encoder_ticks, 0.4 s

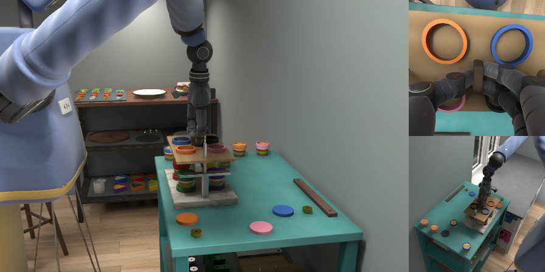R joints 128 29 -112 130 -64 24 95, 551 -55 176, -1 5 -100, -10 99 6, 7, tips 0 -14 176, 15 16 178, -15 16 178. Torso joints 615. Base. Camera 454 -1282 530, 9 96 -27, 100 -9 0
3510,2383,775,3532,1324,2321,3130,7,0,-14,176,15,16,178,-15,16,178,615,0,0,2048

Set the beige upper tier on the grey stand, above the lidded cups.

3477,2376,758,3541,1336,2271,3136,0,0,15,160,15,-11,166,-15,-11,166,616,0,0,2048
